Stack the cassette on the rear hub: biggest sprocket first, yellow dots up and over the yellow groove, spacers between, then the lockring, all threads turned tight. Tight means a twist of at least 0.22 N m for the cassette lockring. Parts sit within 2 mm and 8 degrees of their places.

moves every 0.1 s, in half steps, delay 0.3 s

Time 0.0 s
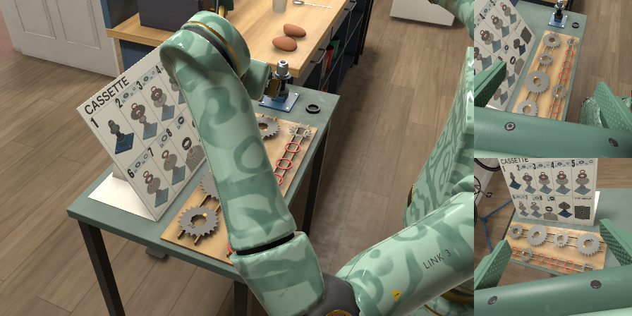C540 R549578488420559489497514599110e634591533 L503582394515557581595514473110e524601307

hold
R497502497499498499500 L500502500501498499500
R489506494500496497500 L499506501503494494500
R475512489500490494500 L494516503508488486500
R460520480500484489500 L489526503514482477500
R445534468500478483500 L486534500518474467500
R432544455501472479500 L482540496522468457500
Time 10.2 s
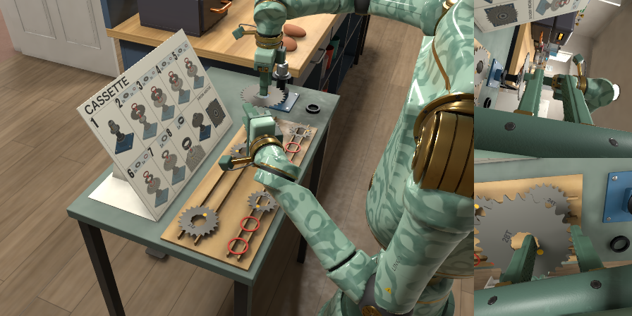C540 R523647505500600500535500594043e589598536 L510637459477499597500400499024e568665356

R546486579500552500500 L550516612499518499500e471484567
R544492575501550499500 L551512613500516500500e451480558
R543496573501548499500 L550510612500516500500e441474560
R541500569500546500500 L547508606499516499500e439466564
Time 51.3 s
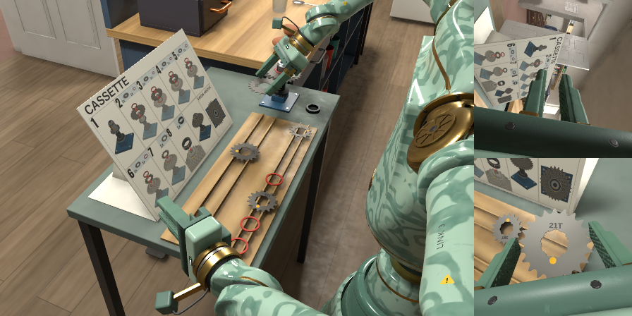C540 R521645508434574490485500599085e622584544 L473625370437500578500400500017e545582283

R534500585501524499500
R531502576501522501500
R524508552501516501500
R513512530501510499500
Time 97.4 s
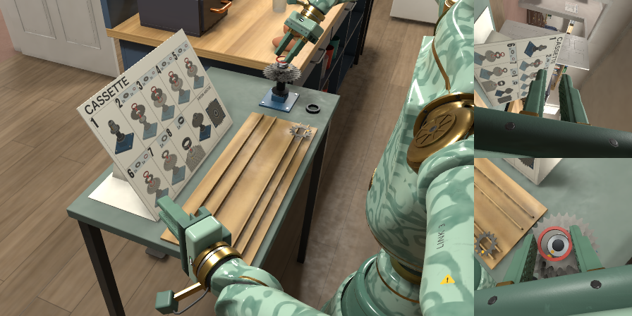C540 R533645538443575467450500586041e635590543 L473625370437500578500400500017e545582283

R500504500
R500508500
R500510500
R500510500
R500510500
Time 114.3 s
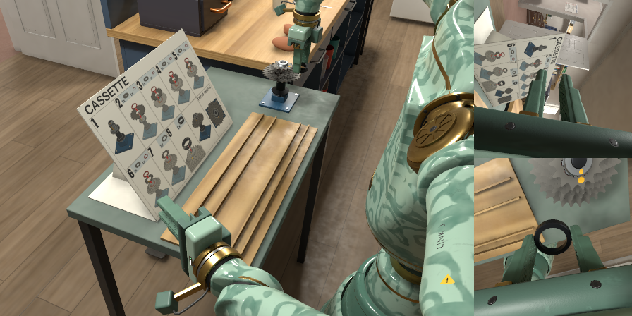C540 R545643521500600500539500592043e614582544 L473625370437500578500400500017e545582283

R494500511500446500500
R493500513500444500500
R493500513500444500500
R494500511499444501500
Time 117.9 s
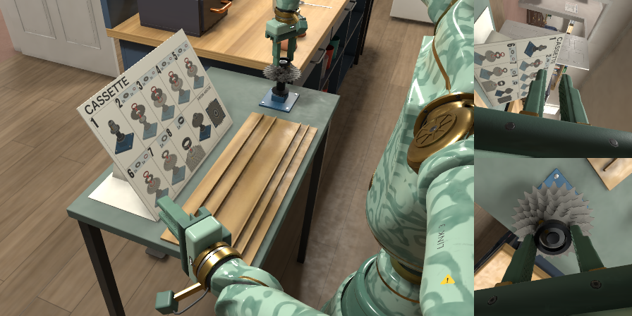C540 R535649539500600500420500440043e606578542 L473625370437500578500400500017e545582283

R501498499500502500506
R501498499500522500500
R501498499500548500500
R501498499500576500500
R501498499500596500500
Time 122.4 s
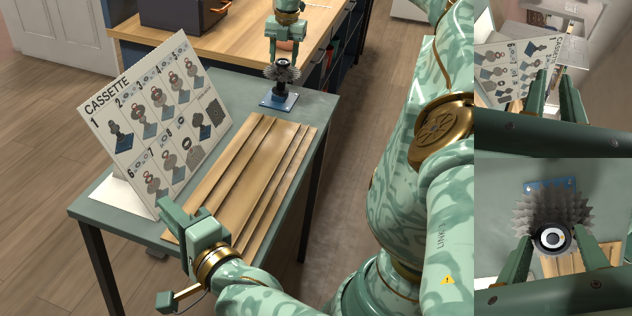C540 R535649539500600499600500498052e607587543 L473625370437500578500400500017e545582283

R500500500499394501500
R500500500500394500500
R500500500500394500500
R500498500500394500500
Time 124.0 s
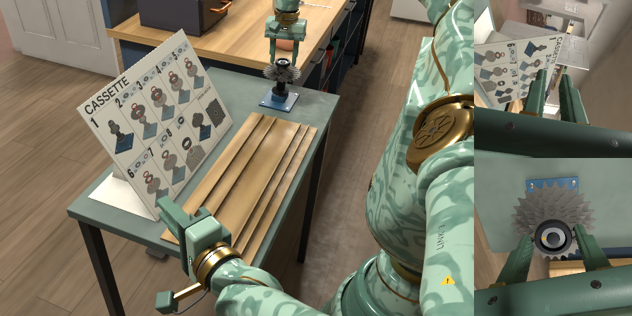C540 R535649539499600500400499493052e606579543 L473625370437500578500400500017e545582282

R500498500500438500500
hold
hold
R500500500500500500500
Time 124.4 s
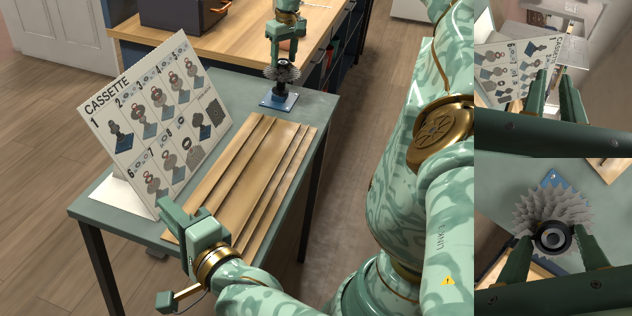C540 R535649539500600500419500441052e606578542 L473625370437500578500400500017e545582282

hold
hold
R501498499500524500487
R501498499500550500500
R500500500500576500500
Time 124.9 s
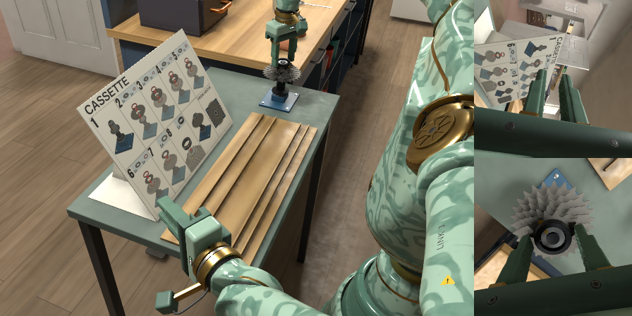C540 R535649539500600500420500440052e606578542 L473625370437500578500400500017e545582282

R500500500500596500500
R500500500500604500500
R500500500501606499500
R500500500501606499500e503502500
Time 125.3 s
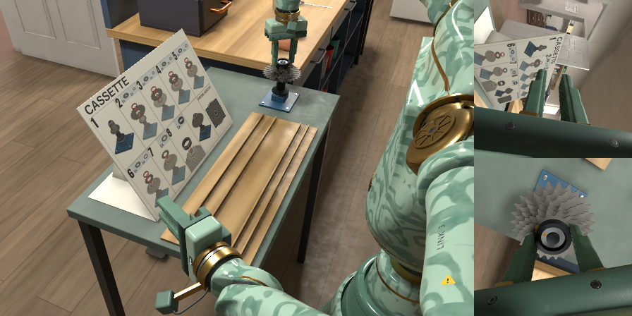C540 R535649539500600500400500499043e606579542 L473625370437500578500400500017e545582282

R500500500500606500500
R500500500500608500500
R501500501500608500500
R503500500500606500500
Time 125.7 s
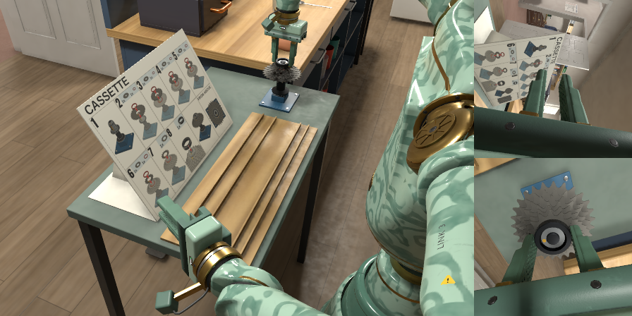C540 R535649539500600500423500564043e607580543 L473625370437500578500400500017e545582283

R501500499501606499500
R500500500501606499500
R500500500500606500500e500502500
R501500499500606500500
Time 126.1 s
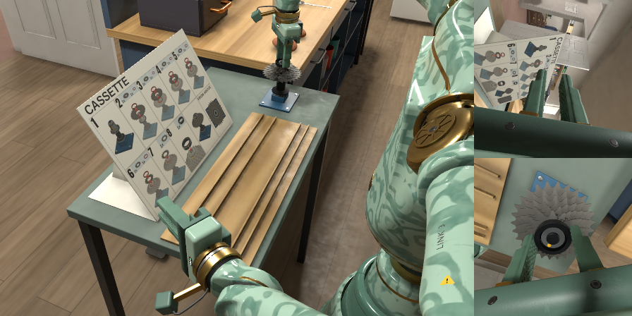C540 R535649539500600500494500600043e607583543 L473625370437500578500400500017e545582283

R501500499501606499500
R501500499501606499500
R501500499501606499500
R501500499501606499500
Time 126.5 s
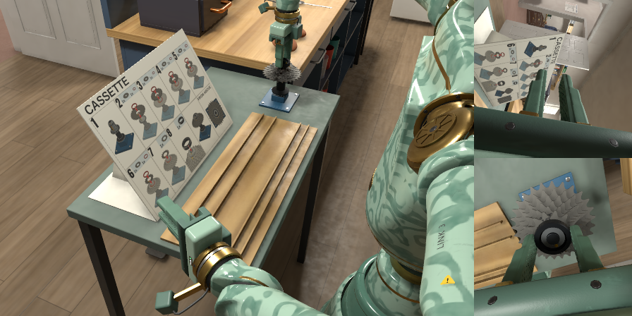C540 R535649539500600500567500574043e607584543 L473625370437500578500400500017e545582283

R501500499501606499500
R501500499501606499500
R500500500501608499500
R500500500500608500500
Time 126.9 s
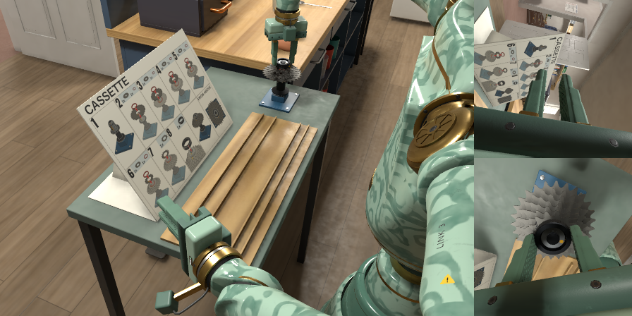C540 R535649539500600500600500503043e608586543 L473625370437500578500400500017e545582283

R500500500500606500500e500504500
R500500500500606500500
R500500500500606500500
R500500500500606500500
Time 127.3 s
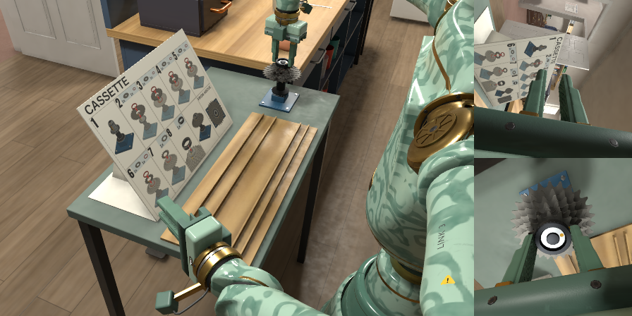C540 R535649539500600500571500429043e608588543 L473625370437500578500400500017e545582283

R500500500500598500500
R500500500500562500500
hold
hold
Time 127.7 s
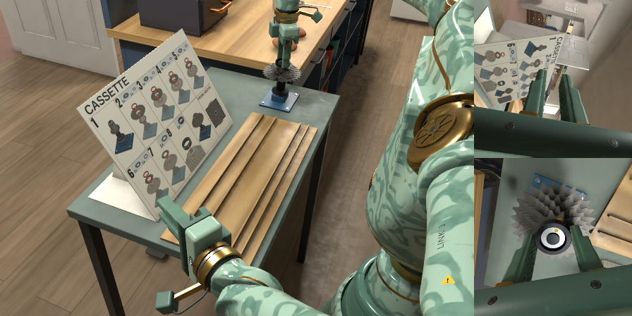C540 R535649539500600500501500400043e608591543 L473625370437500578500400500017e545582283

R500500500500500500500
hold
R500500500500496500510
R500500500500476500500
R500500500500452500500
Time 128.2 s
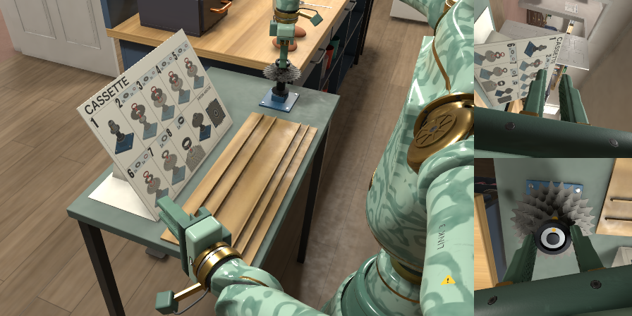C540 R535649539500600500491500400043e608591543 L473625370437500578500400500017e545582283

R501498499500426500500
R501498499500404500500
R501500501500396500500
R501500501500394500500e497484500
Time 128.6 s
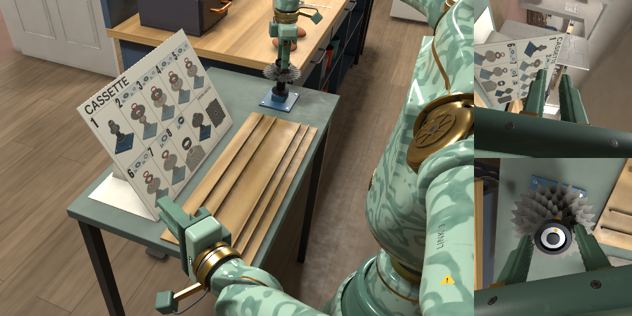C540 R535649539500600500525500403053e608590543 L473625370437500578500400500017e545582283

R500498500500394500500
R501498499499394499500
R501500499499394499500
R500500500499394501500
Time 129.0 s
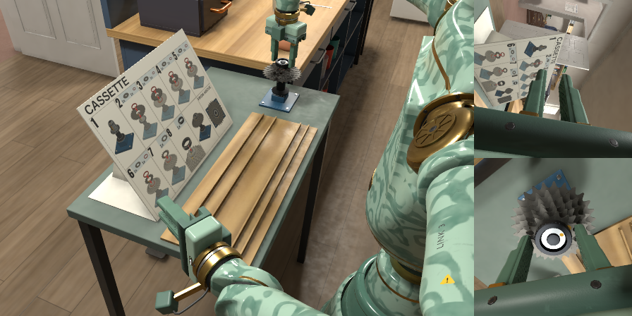C540 R535649539500600500587500450053e607587543 L473625370437500578500400500017e545582283

R500498500499394501500
R500498500500394500500
R500498500500394500500
R501500499500394500500
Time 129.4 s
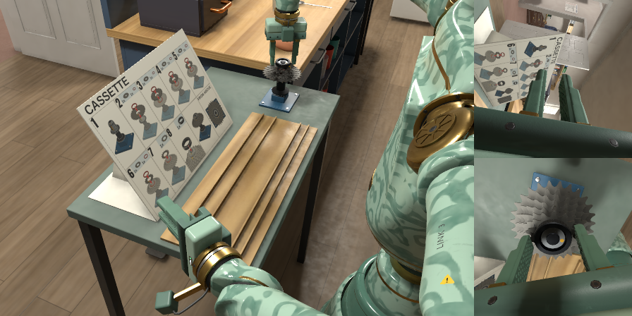C540 R535649539500600500596500528053e607586543 L473625370437500578500400500017e545582283

R501500499499394501500e503484500
R501500501499394501500
R500498500500394500500
R500498500500394500500
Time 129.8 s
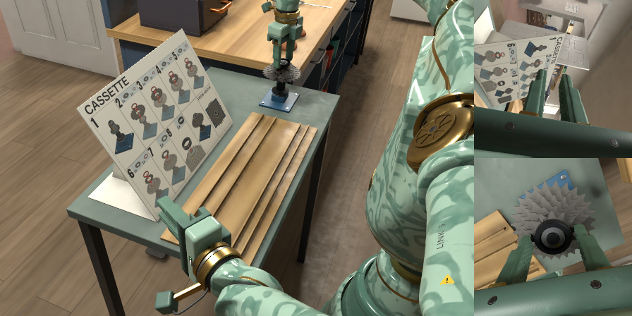C540 R535649539500600500546500589053e607583543 L473625370437500578500400500017e545582283

R500500500500394500500
R501498501500394500500
R501498499499394499500
R501500499499394499500
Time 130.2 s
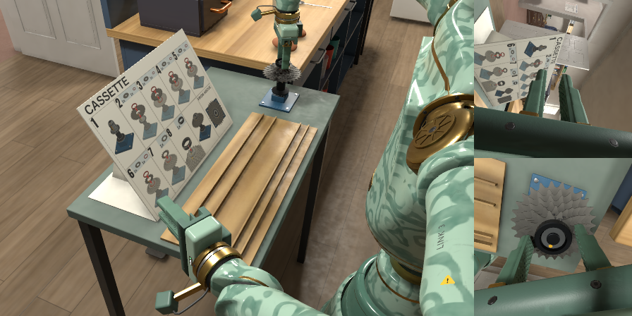C540 R535649539500600501468499595053e607582543 L473625370437500578500400500017e545582282

R500500500499394501500
R500498500499394501500
R503500500500394500500
R501500499500394500500e499486499
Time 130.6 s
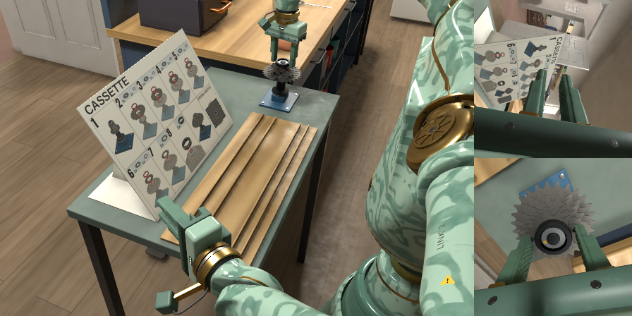C540 R535649539500600500409500542053e606580543 L473625370437500578500400500017e545582283

R500498500500394500500
R500498500500402500500
R500500500499438499500
hold
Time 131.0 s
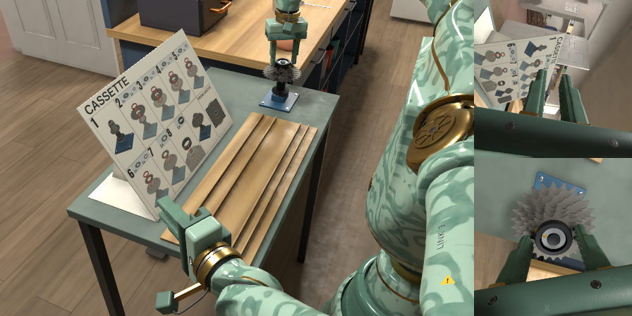C540 R535649539499600500407500464053e606578542 L473625370437500578500400500017e545582282

hold
hold
R501498499500524500487
R501498499500550500500
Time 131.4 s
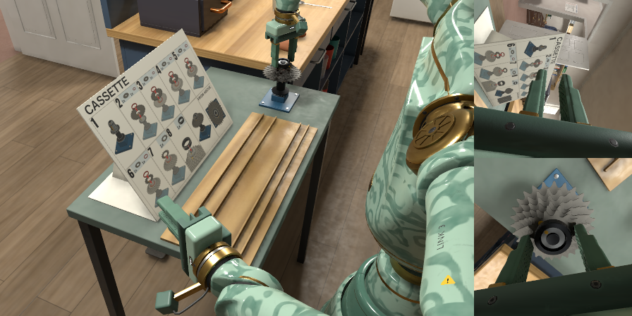C540 R535649539500600500420500440053e606578542 L473625370437500578500400500017e545582282

R500500500501576501500
R500500500501596501500
R500500500500604500500
R500500500500606500500
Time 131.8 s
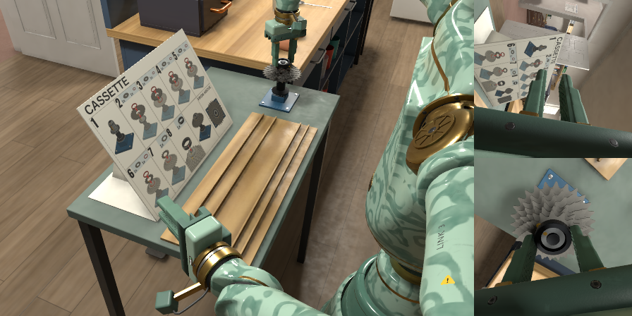C540 R535649539500600500404500471043e606578542 L473625370437500578500400500017e545582283

R501500501500606500500
R501500501500606500500
R501500501501606499500e503500500
R500500500501608499500
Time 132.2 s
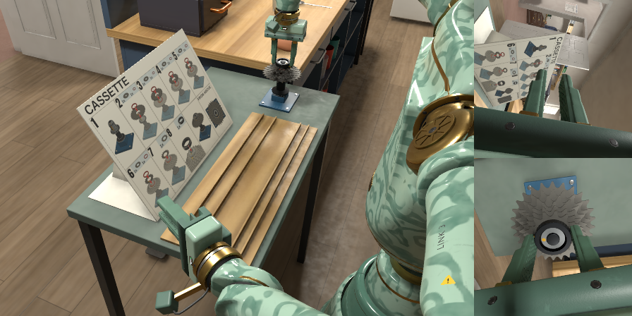C540 R535649539500600500412500548043e607581543 L473625370437500578500400500017e545582282

R500500500500608500500
R501500499500606500500
R503500500500606500500
R503500500501606499500
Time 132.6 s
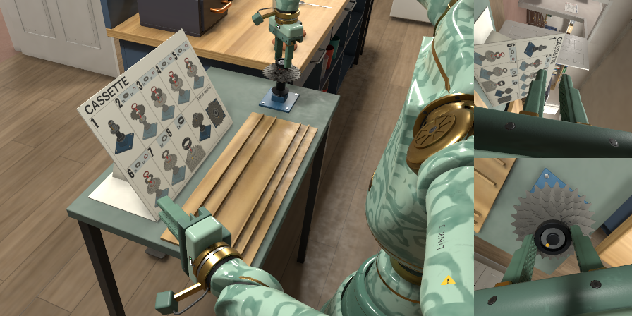C540 R535649539500600500484500599043e607582543 L473625370437500578500400500017e545582283

R503500500501606499500
R501500499501606499500
R501500499501606499500
R501498499501606499500e503502500
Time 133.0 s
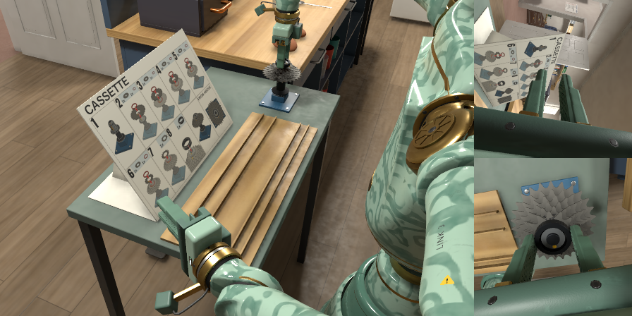C540 R535649539500600500551500586043e607584543 L473625370437500578500400500017e545582283

R501498499501606499500
R501498499501606499500
R501498499500606500500
R501500499500606500500
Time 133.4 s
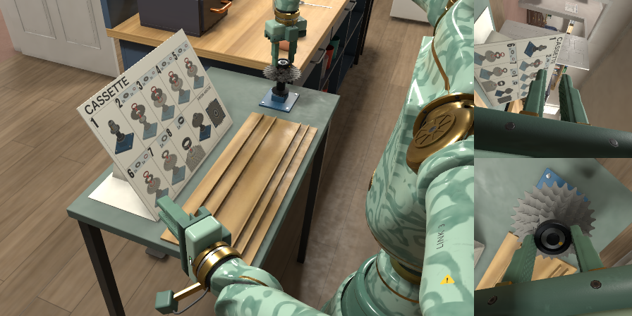C540 R535649539500600500597500522043e607585543 L473625370437500578500400500017e545582283

R500498500500606500500
R500498500500606500500
R500498500500606500500
R500498500500606500500
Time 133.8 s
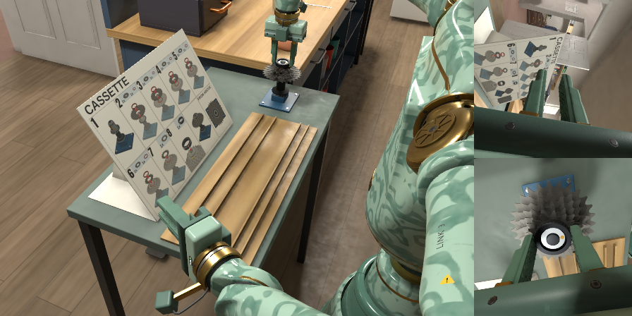C540 R535649539500600500584500445043e608588543 L473625370437500578500400500017e545582283

R500498500500606500500e503504500
R500498500500600500500
R500498500500562500500
R500498500500522500500
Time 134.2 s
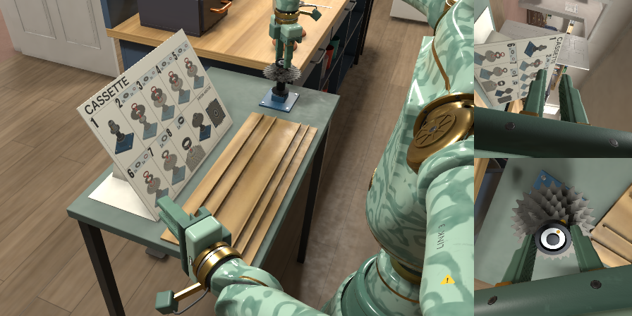C540 R535649539500600499519500402043e608590543 L473625370437500578500400500017e545582282

hold
hold
R500498500500476500510
R500498500500450500509
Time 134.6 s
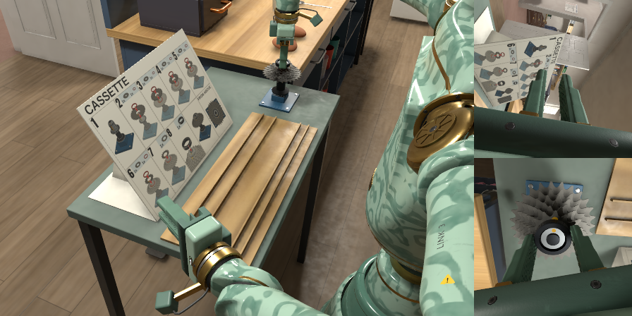C540 R535649539500600499491499400043e608591543 L473625370437500578500400500017e545582283

R501500499500424500500
R501500499500404500500
R503500500500396500500
R501500501500394500500
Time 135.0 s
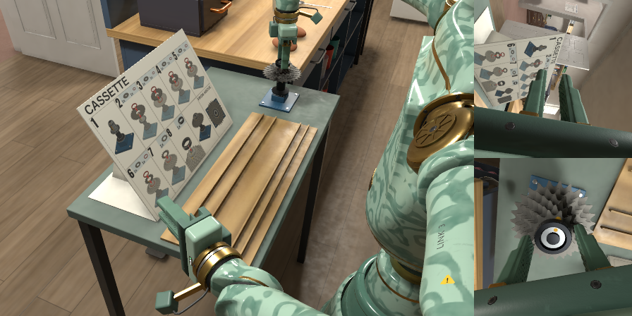C540 R535649539500600500525500403052e608590543 L473625370437500578500400500017e545582283

R500498500500392500500
R501500499500394500500e500484500
R500498500499394501500
R500498500500394500500
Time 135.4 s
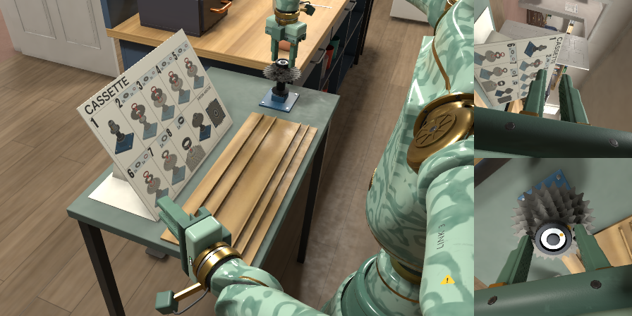C540 R535649539500600500587500451052e607588543 L473625370437500578500400500017e545582283

R500500500500394500500
R500500500499394499500
R501500499499394499500
R501498499499394501500
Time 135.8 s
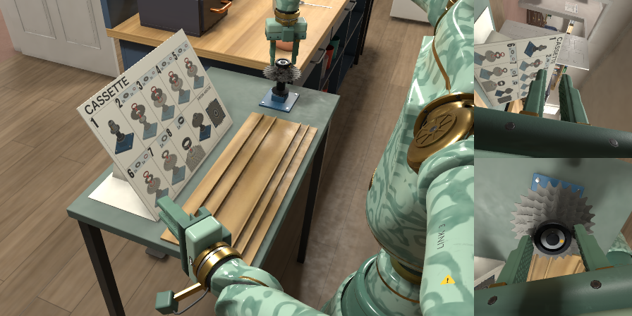C540 R535649539500600500593500538052e607585543 L473625370437500578500400500017e545582283

R500498500499394501500
R501500501500394500500
R500500500500394500500e499484499
R500498500499394501500
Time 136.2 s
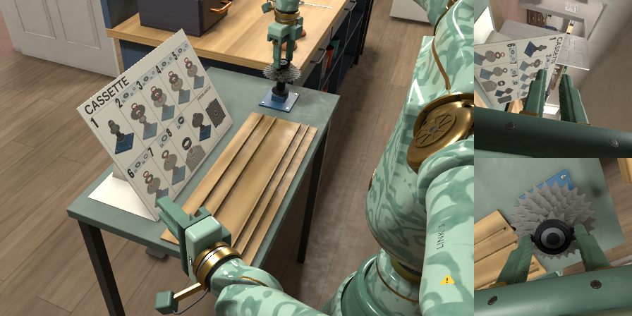C540 R535649539500600500546500589052e607584543 L473625370437500578500400500017e545582283

R501498499499394501500
R503500500500394500500
R500498500500394500500
R500498500500394500500
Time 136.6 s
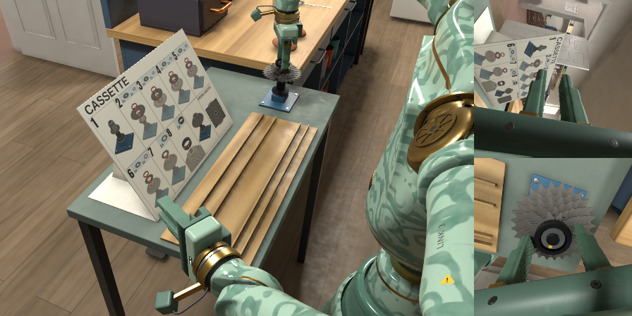C540 R535649539500600500468500595052e607581543 L473625370437500578500400500017e545582283

R501500499500394500500
R500500500499394499500
R500498500499394499500
R500500500499394501500
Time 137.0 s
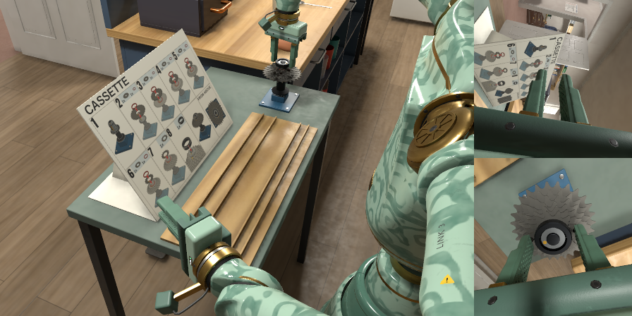C540 R535649539500600501409499542052e607580543 L473625370437500578500400500017e545582283

R501500499499394501500
R503498500500402500500e499486499
R500498500500438500500
hold
